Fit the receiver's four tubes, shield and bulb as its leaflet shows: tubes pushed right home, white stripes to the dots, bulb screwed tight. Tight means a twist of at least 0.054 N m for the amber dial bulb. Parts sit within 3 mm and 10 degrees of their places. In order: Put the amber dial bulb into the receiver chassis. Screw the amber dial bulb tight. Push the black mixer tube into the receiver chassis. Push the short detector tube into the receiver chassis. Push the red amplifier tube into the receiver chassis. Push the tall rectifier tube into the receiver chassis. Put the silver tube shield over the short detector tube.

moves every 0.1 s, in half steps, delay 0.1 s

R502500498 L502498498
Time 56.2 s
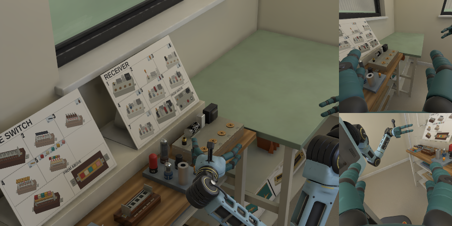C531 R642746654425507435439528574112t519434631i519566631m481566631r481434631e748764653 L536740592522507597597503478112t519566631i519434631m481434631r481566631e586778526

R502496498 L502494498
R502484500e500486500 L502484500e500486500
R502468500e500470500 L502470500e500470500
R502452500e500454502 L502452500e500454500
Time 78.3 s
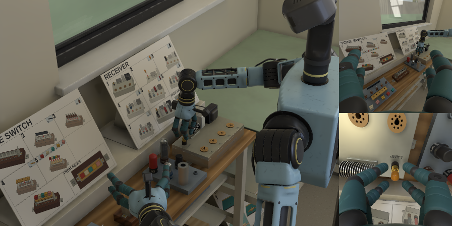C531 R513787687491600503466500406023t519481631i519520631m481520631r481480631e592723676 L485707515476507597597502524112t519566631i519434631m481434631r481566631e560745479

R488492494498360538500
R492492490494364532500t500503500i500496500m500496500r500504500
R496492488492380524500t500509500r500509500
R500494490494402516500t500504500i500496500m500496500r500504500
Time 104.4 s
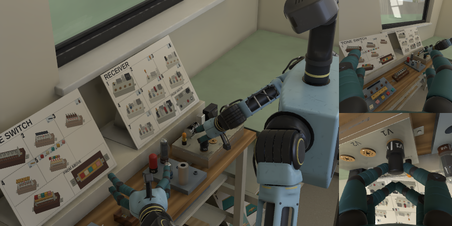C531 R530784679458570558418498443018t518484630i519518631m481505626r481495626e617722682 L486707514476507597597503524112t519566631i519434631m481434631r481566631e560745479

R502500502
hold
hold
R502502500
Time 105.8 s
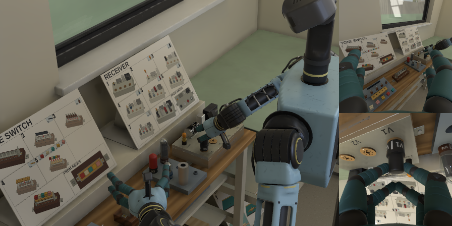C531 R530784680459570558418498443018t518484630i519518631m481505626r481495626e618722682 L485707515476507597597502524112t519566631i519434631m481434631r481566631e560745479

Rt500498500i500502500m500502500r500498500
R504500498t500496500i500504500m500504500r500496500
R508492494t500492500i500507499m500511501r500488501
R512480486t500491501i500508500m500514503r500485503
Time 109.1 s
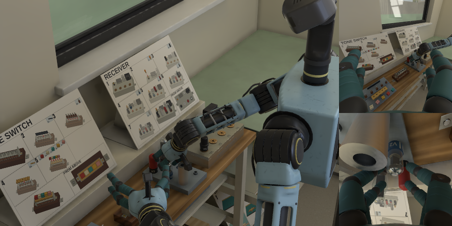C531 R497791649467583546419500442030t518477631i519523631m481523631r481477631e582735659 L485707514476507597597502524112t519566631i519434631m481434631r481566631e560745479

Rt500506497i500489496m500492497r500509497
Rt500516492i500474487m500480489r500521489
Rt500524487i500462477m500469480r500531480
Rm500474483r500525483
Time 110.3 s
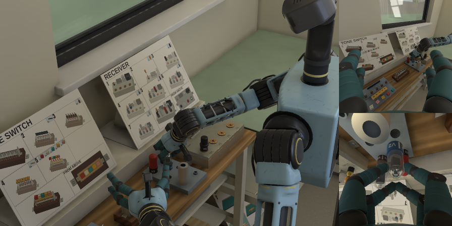C531 R497780650467583545419499441021t518482630i519519631m481505626r481495626e582733662 L485707514476507597597502524112t519566631i519434631m481434631r481566631e560745479

R523410558500470498500
R537436582500456500500
R549462599500446500500
R563482605500440500500
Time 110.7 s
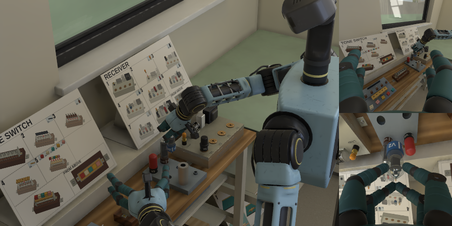C531 R500767659460583538431500428021t518482630i519519631m481505626r481495626e588726672 L485707514476507597597502524112t519566631i519434631m481434631r481566631e560745479

R575492603500438500500t501525488i500461477
R587496595500436500500
R599498585500436500500
R609500577500438500500
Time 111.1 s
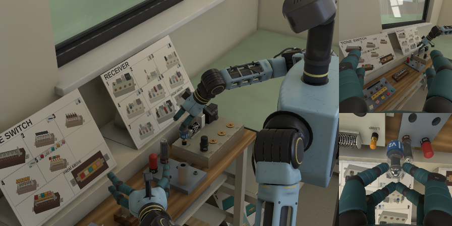C531 R512766675449583522460500408021t519482630i519519631m481505626r481495626e610716685 L485707515476507597597502524112t519566631i519434631m481434631r481566631e560745479

R615504569500440502500
R609520561500448502500
R593546553500460502500
R570562543500474500500
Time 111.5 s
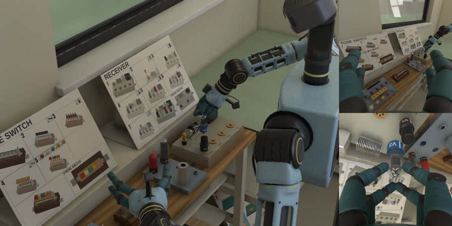C531 R529768685444583504492500400021t519482630i519519631m481505626r481495626e631700688 L485707515476507597597503524112t519566631i519434631m481434631r481566631e560745479

R546564530
R526550518
R514528508500498500500
R508512502
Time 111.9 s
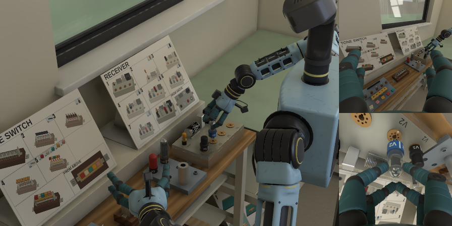C531 R536777690444583500500500400021t519482630i519519631m481505626r481495626e635697687 L485707515476507597597502524112t519566631i519434631m481434631r481566631e560745479

hold
hold
hold
R500500500500502500500
R502502502500514502500
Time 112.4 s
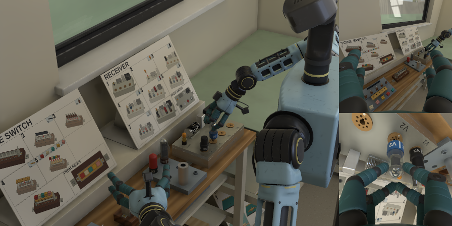C531 R537778690444583499501500400021t519482630i519519631m481505626r481495626e636697687 L485707515476507597597503524112t519566631i519434631m481434631r481566631e560745479

R502504502500524506500
R504508502
R502510500500512504500t499525489i501461476
R502512498
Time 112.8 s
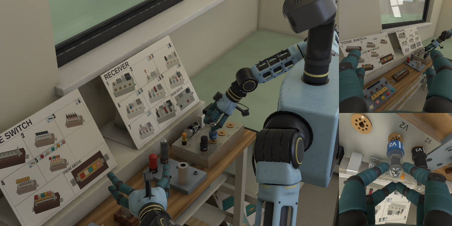C531 R537779691443582505491500400021t519482630i519519631m481505626r481495626e636697687 L485707515476507597597503524112t519566631i519434631m481434631r481566631e560745479

R502514498
R502514500
R502514500
R502514500
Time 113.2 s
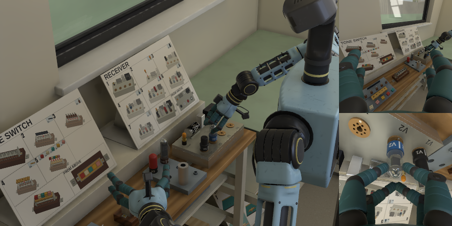C531 R537782691442582506489499401021t518482630i519519631m481505626r481495626e635699687 L485707515476507597597502524112t519566631i519434631m481434631r481566631e560745479

R502514498
R502512500
R502514500
R502518500
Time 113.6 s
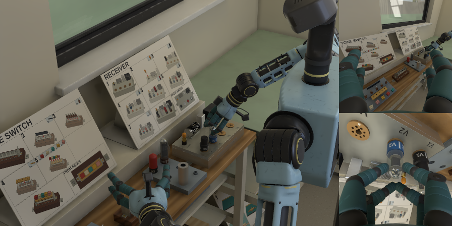C531 R537783691442581506490500401020t518482630i519519631m481505626r481495626e635700687 L485707515476507597597503524112t519566631i519434631m481434631r481566631e560745479

R502522500
R502524500
R502528502t501526487i500462477
R500502504500500500500
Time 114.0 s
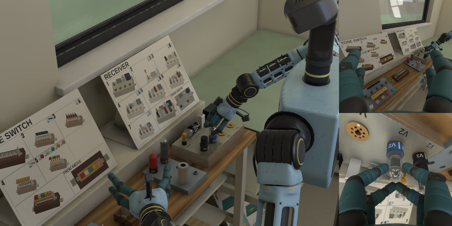C531 R537784691442581506490500401020t518482630i519518631m481505626r481495626e634700687 L486707514476507597597503524112t519566631i519434631m481434631r481566631e560745479

R500502502
hold
hold
hold
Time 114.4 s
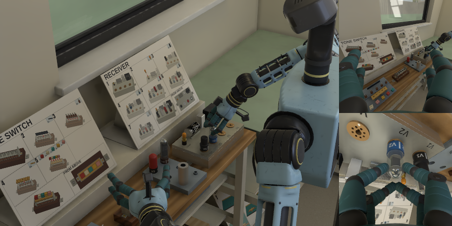C531 R537783691442582506490500401020t519482630i519519631m481505626r481495626e635700687 L485707515476507597597503524112t519566631i519434631m481434631r481566631e560745479

hold
R502504500
R502500500
R502496500
hold
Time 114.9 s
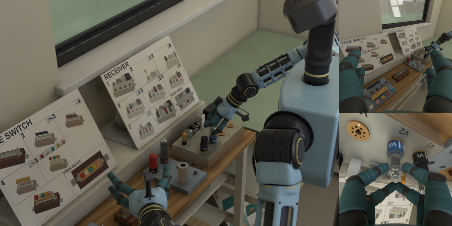C531 R537783691442581506490500401020t519482630i519519631m481505626r481495626e635700687 L485707515476507597597503524112t519566631i519434631m481434631r481566631e560745479

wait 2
R502500500t500520492i500470485m500483490r500517490
R502502500t500507498i500489496m500494497r500506497
Rt500499500i500501500m500501500r500499500
R502500500t500497500i500503500m500503500r500497500
R508490498t500495500i500504500m500505500r500495500
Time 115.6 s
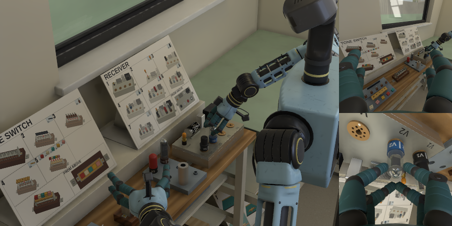C531 R537783691442581506490500401024t519480630i519521631m481507626r481494627e635700687 L485707515476507597597503524112t519566631i519434631m481434631r481566631e560745479

R516476498t500490500i500508500m500514503r500485503
R528454496t500492501m500516504r500483504
R528438494500498500500t500496501i500504500m500515504r500485504
R488436492500492498500r500490502
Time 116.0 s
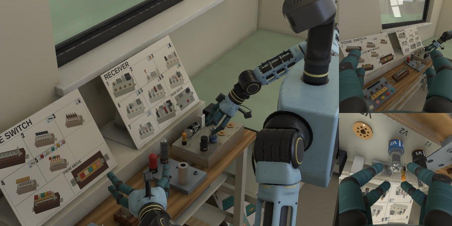C531 R540779691442581506489500401040t519471631i519528631m481520629r481480629e637696687 L485707515476507597597503524112t519566631i519434631m481434631r481566631e560745479

R440442489500482496500m500506501r500494501
R398452481498474496500
R378462471498470496500
R374470461500466496500
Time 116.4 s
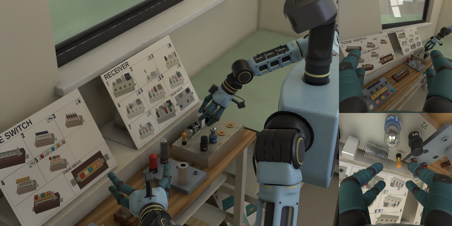C531 R530770689443582500499500400040t519472631i519528631m481527631r481473631e635697688 L485707515476507597597503524112t519566631i519434631m481434631r481566631e560745479

R374478451502464496500r500499500
R379486441502462496500
R383496433502460496500
R389510423502460494500
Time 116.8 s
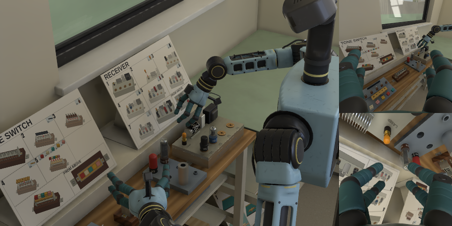C531 R510767681447584489520500402040t519472631i519528631m481527631r481472631e617710687 L485707515476507597597503524112t519566631i519434631m481434631r481566631e560745479

R399524415502460494500
R417538411504462496500
R437546415504466496500e412522457
R459546428504474498500
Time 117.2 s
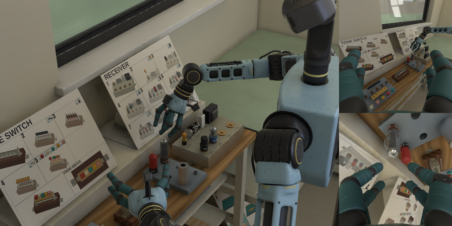C531 R493771667454586478542499409040t519472631i519528631m481527631r481472631e597717681 L485707515476507597597502524112t519566631i519434631m481434631r481566631e560745479

R477540446502482500500
R490526468502490500500
R498514484
hold
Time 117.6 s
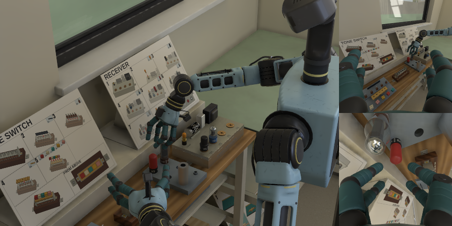C531 R489777658457587474551500414040t519472631i519528631m481527631r481472631e589720676 L485707515476507597597502524112t519566631i519434631m481434631r481566631e560745479

hold
hold
R496512496
R490526494
R482540490
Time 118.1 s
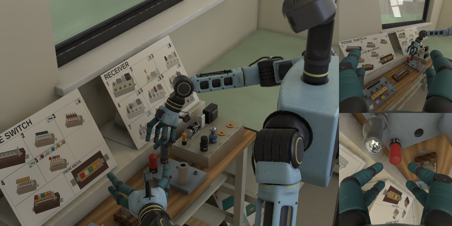C531 R489778658457587475551500414040t519472631i519528631m481527631r481472631e588720676 L485707515476507597597502524112t519566631i519434631m481434631r481566631e560745479

R478546488
R478546486
R482542486
R486534488
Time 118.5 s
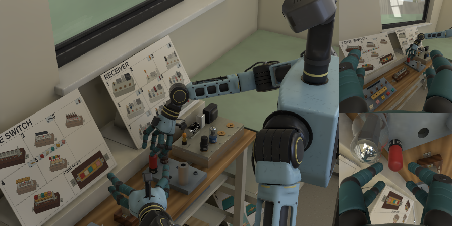C531 R485785656458587474551500414040t519472631i519528631m481527631r481472631e584723671 L485707515476507597597502524112t519566631i519434631m481434631r481566631e560745479

R490526492t500507500i500494500m500495501r500506500
R492518494t500513500i500488500m500489501r500512500
R496512496t500513500i500488500m500489500
Rt500506500i500488500m500488500r500512500
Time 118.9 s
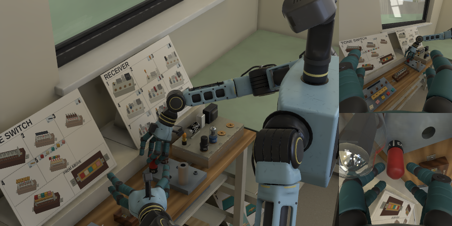C531 R482790654457587474551500414030t519478631i519524631m481524631r481476631e581725668 L485707515476507597597502524112t519566631i519434631m481434631r481566631e560745479

Rt500505497i500492497m500494497r500505498
Rt500515493i500477490m500482491r500517492
Rt500525487i500465480m500472482r500528482
Rt500526487i500462478m500472482r500528482
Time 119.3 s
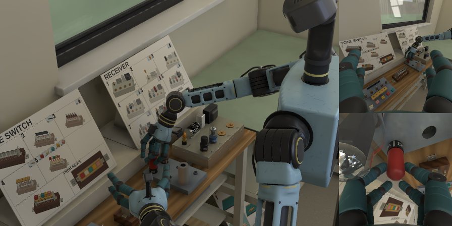C531 R482791654457587475551500414023t519481631i519521631m481511629r481488629e580725667 L485707514476507597597502524112t519566631i519434631m481434631r481566631e560745479

Rt500527487i500461477m500478486r500522486
R502490500
R502474500
R502450502
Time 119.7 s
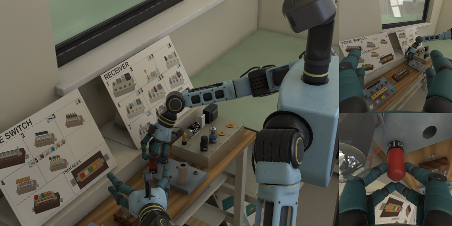C531 R482791654457587475551500414022t519482630i519520631m481504625r481494626e580725667 L485707515476507597597502524112t519566631i519434631m481434631r481566631e560745479

R506430504
R510412508500504500500
R520400514500510500500
R532394524498518500500
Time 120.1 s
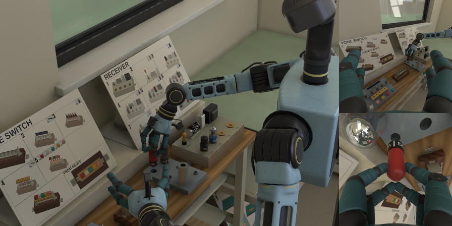C531 R482781655457587475550500414022t519482630i519520631m481504626r481494626e582722671 L485707515476507597597502524112t519566631i519434631m481434631r481566631e560745479

R550396539498528500500e555460555
R567410553498540500500
R583430565498550500500
R595452575498558500500
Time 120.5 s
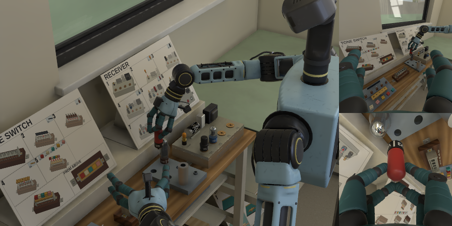C531 R489765660454587482537500407021t519482630i519520631m481504626r481494626e591716680 L485707515476507597597502524112t519566631i519434631m481434631r481566631e560745479

R603472579500562500500
R605486581500564498500
R605494583500564498500
R605498583498564498500
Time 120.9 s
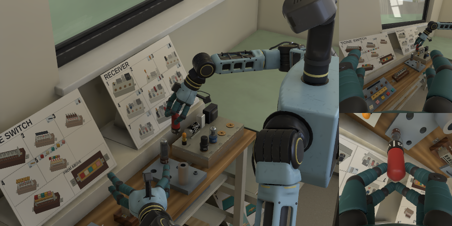C531 R504759673450586498504500400021t519482630i519520631m481504626r481494626e608711686 L485707515476507597597503524112t519566631i519434631m481434631r481566631e560745479

R607500583498564500500
R607504583500564500500
R609510583500564500500
R607522581500562498500
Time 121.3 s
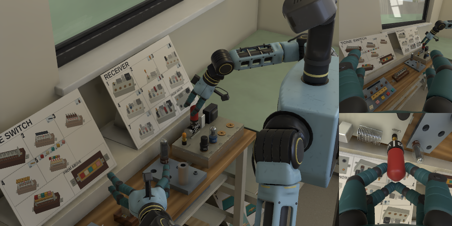C531 R521759687452586515469499405021t519482630i519520631m481504626r481494626e623704689 L485707515476507597597503524112t519566631i519434631m481434631r481566631e560745479

R603538577500556498500
R591556569500548498500
R577572559500536500500
R560576543500526500500
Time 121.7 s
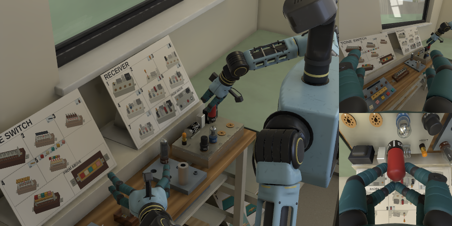C531 R538764700460587530440499420021t519482630i519520631m481504626r481494626e634696688 L485707515476507597597503524112t519566631i519434631m481434631r481566631e560745479

R542570528t500526488i500461476
R526552514
R514530506
hold
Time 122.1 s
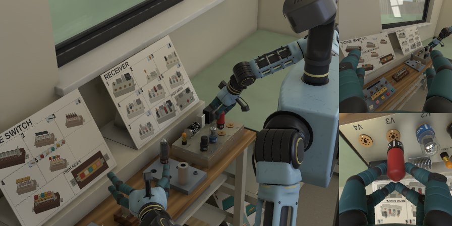C531 R546776706463587534431499427021t519482630i519520631m481504626r481494626e636696687 L485707515476507597597503524112t519566631i519434631m481434631r481566631e559745479

hold
hold
hold
R502500500
R504504500
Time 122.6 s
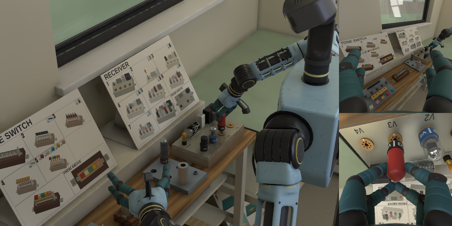C531 R547778707464587534431500427021t519482630i519520631m481504626r481494626e636697687 L485707515476507597597503524112t519566631i519434631m481434631r481566631e560745479

R504508500498500500500
R504512498
R504512498
R502514498
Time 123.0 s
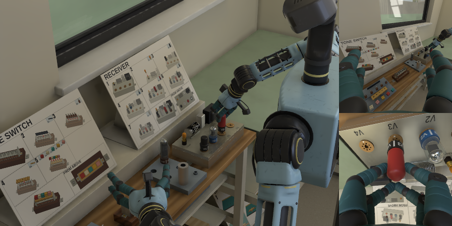C531 R547779707464587533431499427021t519482630i519520631m481504626r481494626e636697687 L485707515476507597597503524112t519566631i519434631m481434631r481566631e560745479

R502514500
R502514500
R502512500
R502512500
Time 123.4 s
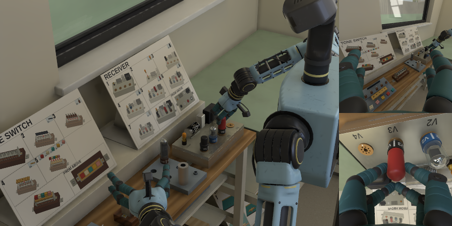C531 R547782707464587533431499427021t519482630i519520631m481504626r481494626e635698687 L485707515476507597597503524112t519566631i519434631m481434631r481566631e560745479

R502512500
R502516500
R502520500
R502524500
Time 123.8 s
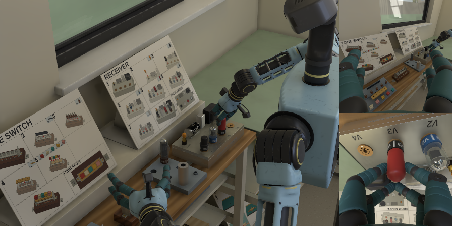C531 R547782707463587533431499427021t518482630i519520631m481504626r481494626e635699687 L485707514476507597597503524112t519566631i519434631m481434631r481566631e560745479

R500526502t500527487i500462478
R500530502
R500502504
R500502502
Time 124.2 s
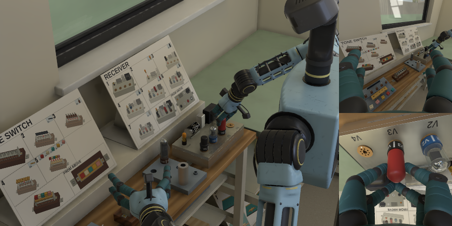C531 R547783706463587533431499427021t518483630i519520631m481504626r481494626e634700687 L486707514476507597597503524112t519566631i519434631m481434631r481566631e560745479

hold
hold
hold
hold
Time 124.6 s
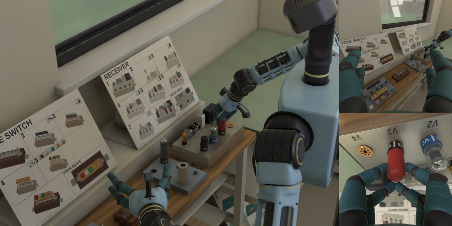C531 R547783707464587533431499428021t518483630i519520631m481504626r481494626e635699687 L485707515476507597597503524112t519566631i519434631m481434631r481566631e560745479

R502500500
R502496500
hold
hold
hold
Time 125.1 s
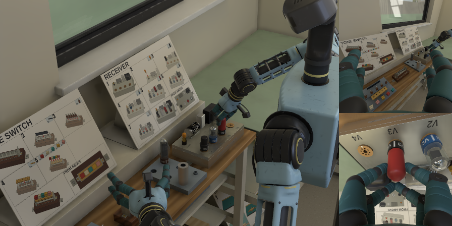C531 R547782707464587533431499427021t518483630i519521631m481504626r481494626e635699687 L485707515476507597597502524112t519566631i519434631m481434631r481566631e559745479

R500500500t500520491i500469485m500484490r500517490
R500502500t500507498i500489497m500494497r500506497
Rt500499500i500501500m500501500r500499500
R502500500t500497500i500503500m500503500r500497500
R506490496t500495500i500505500m500505500r500495500
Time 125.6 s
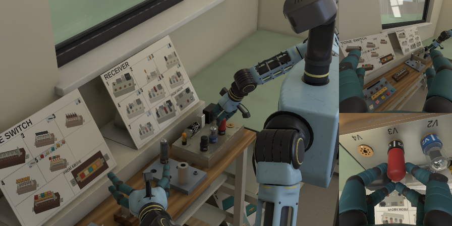C531 R547782707464587533431499427024t519482630i519522631m481505626r481493626e635699687 L485707515476507597597503524112t519566631i519434631m481434631r481566631e559745479

R510474492t500490500i500509500m500515503r500485503
R518452482t500492501m500517504r500484504
R518438470502502500500t500495501i500502500m500516504r500485504
R488440454504510502500m500510503
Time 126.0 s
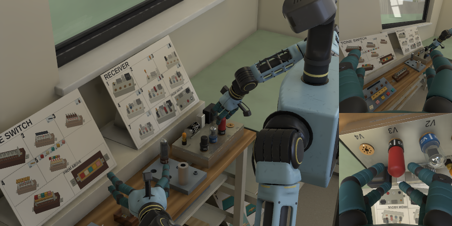C531 R548779706464587533431499427040t519473631i519529631m481517628r481482629e636696687 L485707515476507597597502524112t519566631i519434631m481434631r481566631e560745479

R451450439504518504500t500495500i500503500m500511502r500490501
R417464429506524506500t500494500i500505500m500510501r500490501
R401476423508528506500r500492500
R393484421510530506500m500505500
